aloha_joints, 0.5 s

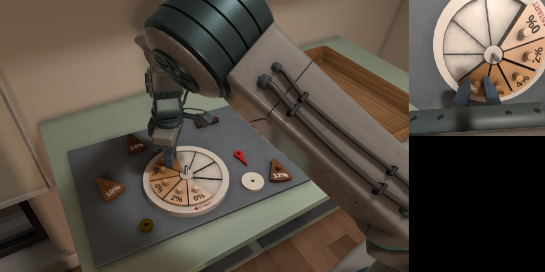R joints -34 52 -38 98 43 45 110, 590 68 53, 0 0 -100, -70 71 0, 24. Torso joints 581. Base. Camera 110 333 639, 58 -44 -69, -59 -81 3
[-0.593, 0.906, -0.662, 1.717, 0.748, 0.793, 1.926, 0.21, 0.581, 0.000, 0.000, 0.000]

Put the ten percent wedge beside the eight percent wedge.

[-0.643, 0.874, -0.696, 1.690, 0.711, 0.852, 1.993, 0.31, 0.581, 0.000, 0.000, 0.000]
